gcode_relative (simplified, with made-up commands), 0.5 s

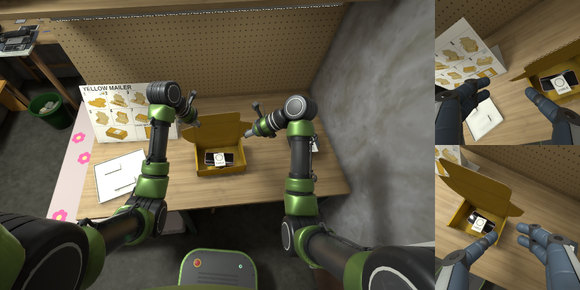R 588 -100 308, 51 21 -84, 61 -77 17, 30, tips 0 -24 145, 12 22 146, -12 23 146. L 612 171 307, 46 21 -86, -28 -89 -37, 56, tips 0 37 145, 12 -36 146, -12 -36 146. Base. Camera 103 2 974, 51 4 -86, 7 -100 0

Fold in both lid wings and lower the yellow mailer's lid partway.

T1 G91 G1 X48.8 Y6.5 Z-11.0 A-6.7 B0.4 C-0.1 S29.6
T2 G91 G1 X21.5 Y5.7 Z-17.3 A-0.1 B0.7 C-1.3 S33.0
T2 M100 (thumb) 0.0 -9.9 0.0
T2 M100 (index) 0.0 9.7 0.0
T2 M100 (middle) 0.0 10.2 0.0
